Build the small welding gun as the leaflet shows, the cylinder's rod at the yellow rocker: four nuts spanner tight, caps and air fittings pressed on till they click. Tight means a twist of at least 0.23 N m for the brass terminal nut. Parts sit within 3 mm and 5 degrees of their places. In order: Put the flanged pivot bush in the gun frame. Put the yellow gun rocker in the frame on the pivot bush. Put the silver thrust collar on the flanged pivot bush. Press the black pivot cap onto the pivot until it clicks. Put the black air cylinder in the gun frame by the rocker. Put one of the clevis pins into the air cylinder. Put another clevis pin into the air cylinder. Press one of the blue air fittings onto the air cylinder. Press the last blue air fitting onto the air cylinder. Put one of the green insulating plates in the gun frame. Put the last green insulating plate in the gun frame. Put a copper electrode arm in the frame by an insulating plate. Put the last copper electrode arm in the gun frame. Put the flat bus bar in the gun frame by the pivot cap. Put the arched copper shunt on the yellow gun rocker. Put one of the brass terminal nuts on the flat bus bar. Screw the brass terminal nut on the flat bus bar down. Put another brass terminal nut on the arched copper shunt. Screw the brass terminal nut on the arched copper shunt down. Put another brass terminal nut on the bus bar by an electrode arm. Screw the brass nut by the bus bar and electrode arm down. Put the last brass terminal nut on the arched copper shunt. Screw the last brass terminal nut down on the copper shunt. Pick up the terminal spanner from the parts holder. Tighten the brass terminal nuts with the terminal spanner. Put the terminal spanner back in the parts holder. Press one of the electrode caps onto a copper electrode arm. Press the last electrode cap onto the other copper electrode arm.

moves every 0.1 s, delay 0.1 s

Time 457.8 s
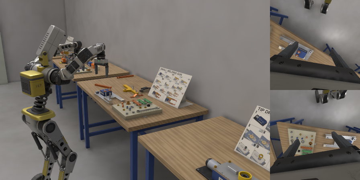C517 R435621747500600500425500566110e419570676 L376626817500600500424500565110e310588843

hold
B503500505
B509500517
B518501532
L500501502 B526501547
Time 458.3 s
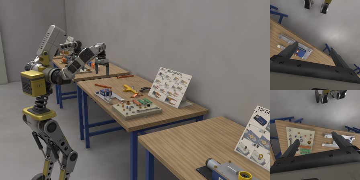C517 R436621755500600500421500562110e424570685 L374625822500600500421500561110e307588845

R500500503 B532501558
R500500502 B536502565
B537503568
L499500501 B536502567
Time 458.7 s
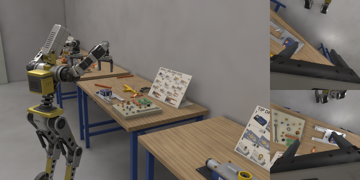C517 R439621791500600500411500545110e440570719 L364626844500600500411500545110e294588854

B533502561
B528501551
L500500499 B521501538
B512501523
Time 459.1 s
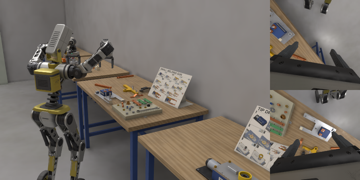C517 R436621820500600500405500530110e448570749 L353626861500600500405500530110e283588858

R500500498 B505500506
R500500497 L501499498 B505500491
B512500478
B522499465
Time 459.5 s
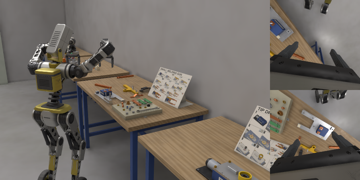C517 R437621820500600500405500532110e449570750 L356625863500600500405500532110e286588863

R501501502 B530498453
R502500500 L502501501 B535498444
B540498436
B543498431
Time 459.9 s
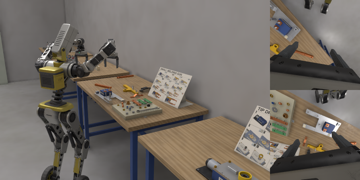C517 R454621816500600500413500550110e451570744 L382626873500600500413500549110e309588883

B545497428
L501500500 B545497427
B543497429
R500500499 B540497434
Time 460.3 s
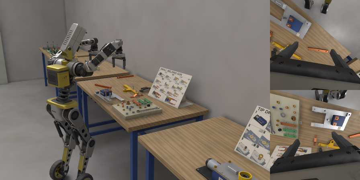C517 R469621808500600500425500566110e452570737 L410626878500600500424500565110e345588904

B536498441
B530499450
R499500500 B524499461
R499500500 B516499473
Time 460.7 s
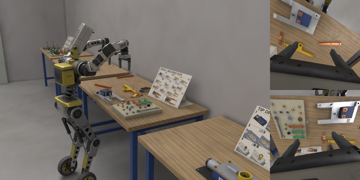C517 R479621799500600500436500577110e452570732 L432626878500600500436500577110e372588914

L499500500 B508500487
R499499501 L498500500
hold
hold
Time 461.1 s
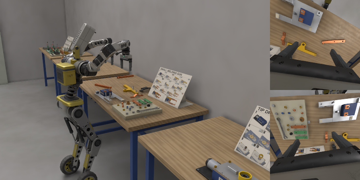C517 R480621798500600500438500578110e452570732 L435626878500600500437500578110e376588915

hold
L500500500
hold
hold
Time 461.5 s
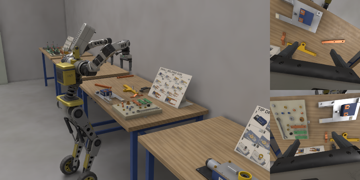C517 R481621798500600500438500578110e452570732 L435626878500600500437500578110e376588915

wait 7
R501501498
R503503494500502499500
R506505488500504499500e496504492
R509508481500505499500e494505488
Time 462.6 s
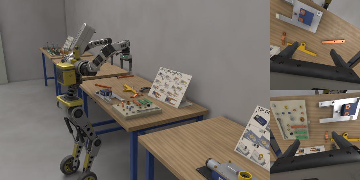C517 R482622796501600500439500580110e451571730 L435626878500600500437500578110e376588915

R511512476499506498500e494509484
R511516473499507498500e494512482
R511520471500507499500e493515480
R509524470500507499500e493518480
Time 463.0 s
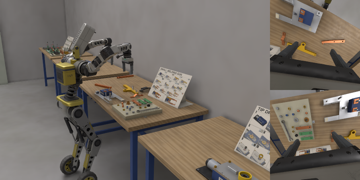C517 R486628785503600500448502585110e448576721 L435626878500600500437500578110e376588915

R506527472499506499500e494520481
R504529475499505500500
R501531479500504501500
R499532484500502501500e499524487
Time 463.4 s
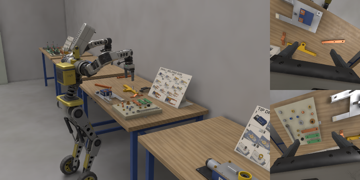C517 R489640773503600499455502589110e446586713 L435626878500600500437500578110e376588915

R498530490500500501500e502525489
R496528494e502522492
R495525497500499501500e502518495
R495520499500498502500e503516497
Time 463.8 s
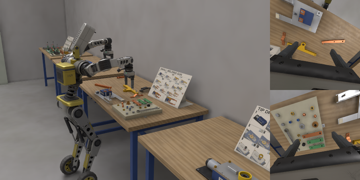C517 R488654769502600500455501590110e447596709 L435626878500600500437500578110e376588915

R497515501e503513497
R498511501500499500500e502510498
R498506501e501503500
Re500501500
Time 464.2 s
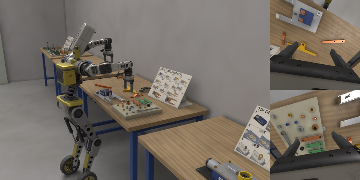C517 R486660769500600500454500589110e447600709 L435626878500600500437500578110e376588915

hold
hold
R500501500 L499500502500499500500
R500505500 L496503516498495498500
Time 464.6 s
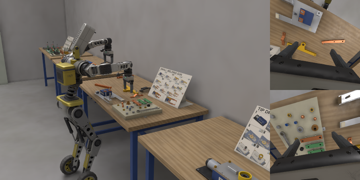C517 R486660769500600500454500589110e447600709 L435626878500600500437500578110e376588915

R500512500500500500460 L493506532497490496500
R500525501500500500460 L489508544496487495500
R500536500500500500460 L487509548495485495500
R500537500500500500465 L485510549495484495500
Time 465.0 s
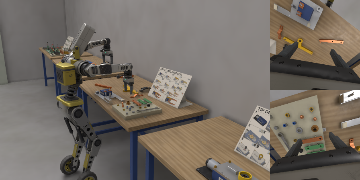C517 R486668769500600500454500589068e449601709 L431628893507600495426508567110e362594924

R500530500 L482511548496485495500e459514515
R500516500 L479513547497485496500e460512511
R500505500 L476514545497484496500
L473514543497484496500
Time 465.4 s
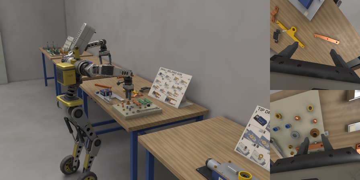C517 R486679769500600500454500589042e451603710 L423634914515598492413518546110e343601930

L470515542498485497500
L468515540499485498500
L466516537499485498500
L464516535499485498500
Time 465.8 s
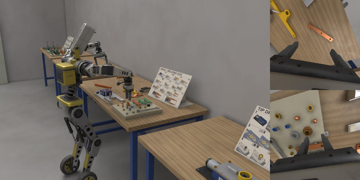C517 R486679769500600500454500589042e451603710 L409641932522597493406523524110e326608930

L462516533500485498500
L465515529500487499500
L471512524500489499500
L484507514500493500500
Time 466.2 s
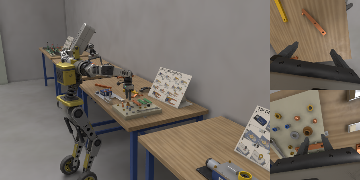C517 R486679769500600500454500589042e451603710 L393647946526597497403526503110e311613926

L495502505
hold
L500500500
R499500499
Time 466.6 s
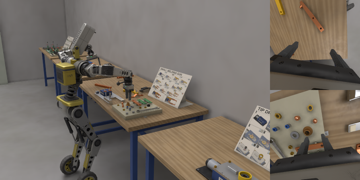C517 R487679769500600500454500589042e451603710 L391648948526597498403526499110e310613925

R499500493
R499500486
R499500483
R499500484500499501500
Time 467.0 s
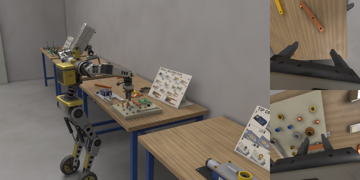C517 R486679765500600500454500589042e447598709 L390649948526597498403526500110e310613925

R500500490
R500500496500500500500
hold
hold
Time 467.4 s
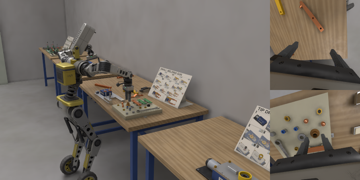C517 R486679761500600500453500588042e446596709 L390648948526597498403526500110e310613925

hold
R500508500
R500516500
R500519499
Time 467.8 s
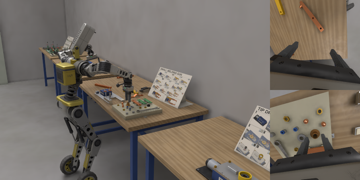C517 R486682761500600500453500588042e447598709 L390648948526597498403526500110e310613925

R500518500
R500511500
hold
hold
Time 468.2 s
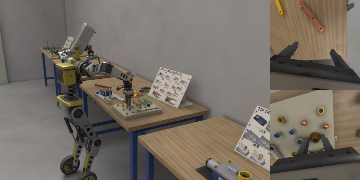C517 R486688761500600500453500588042e449599709 L390648948526597498403526500110e310613925

R499500500500500500460
R500500500500500500460
R500500500500500500473
hold
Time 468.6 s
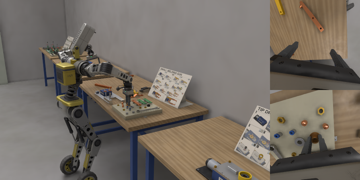C517 R486688761500600500453500588023e448599709 L390648948526597498403526500110e310613925

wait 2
R499484502
R497470508
R489474524
R482487541500499500500
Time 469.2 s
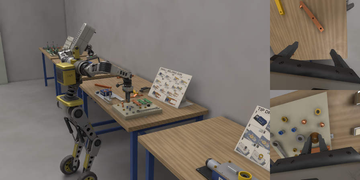C517 R483679766500600500453500588023e448598709 L390648948526597498403526500110e310613925

R479495549
R478498550500499500500
R478500550
R477500550500499500500e533569540
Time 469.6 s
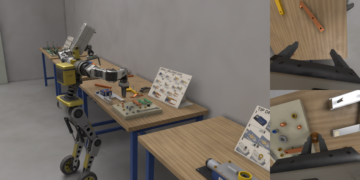C517 R474677788500600500452500588023e461622717 L390648948526597498403526500110e310613925

R475500549e529559550
R473500548501499500500e524545555
R469500546501499501500e522526555
R466499544500498501500e522509556
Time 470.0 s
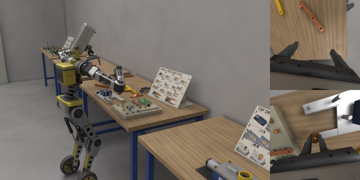C517 R462677809500600500451500587023e473642741 L390648948526597498403526500110e310613925

R463499541e519500556
R462500536501499500500e514495553
R467503528e510491542
R475506520e506490531
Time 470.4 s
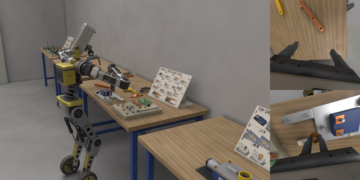C517 R446678825501600500449500586023e479641764 L390649948526597498403526500110e310613925

R486505511500500501500e504491517
R494502504e503492506
R498500501e502493501
Re502494499
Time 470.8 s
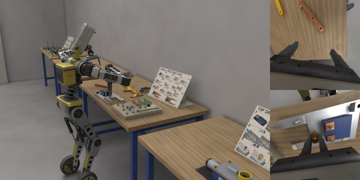C517 R442679828500600500449500586023e481637769 L390648948526597498403526500110e310613925

R500500500
hold
R500500500
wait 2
R500505500
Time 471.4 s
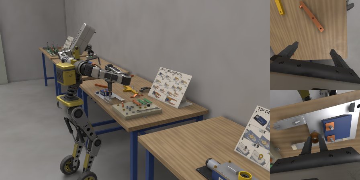C517 R442679828500600500449500586023e481636769 L390648948526597498403526500110e310613925

R500510499
R500511499500500501500
R500509500
R500509500
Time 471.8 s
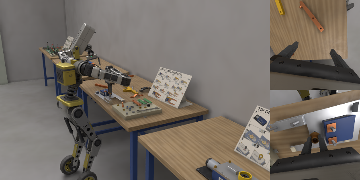C517 R442683828499600500449500586023e480638767 L390648948526597498403526500110e310613925

R500508500
R500505500
hold
hold
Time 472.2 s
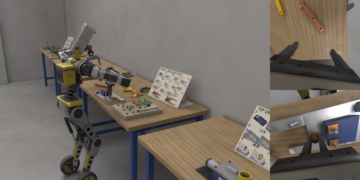C517 R442686828499600500449500586023e480640767 L390648948526597498403526500110e310613925

hold
R500506500
R500513500
R500516500
R500514500
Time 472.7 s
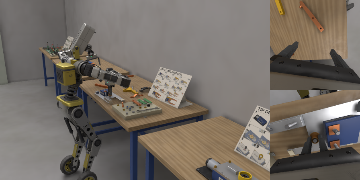C517 R442690828499600500449500586023e479642766 L390648948526597498403526500110e310613925

R499508500
hold
hold
R500501500500499500513
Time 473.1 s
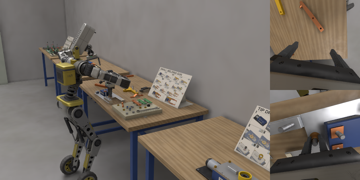C517 R442692828499600500449500586023e479642766 L390648948526597498403526500110e310613925

hold
R500501500500500500500
hold
R500491500
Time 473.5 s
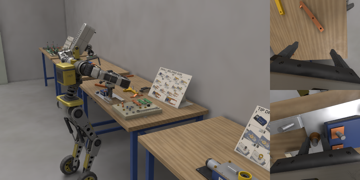C517 R442693828500600500449500586036e479643766 L390649948526597498403526500110e310613925

R500476500
R500465500
R500460500
R502464504500504500500e506478509
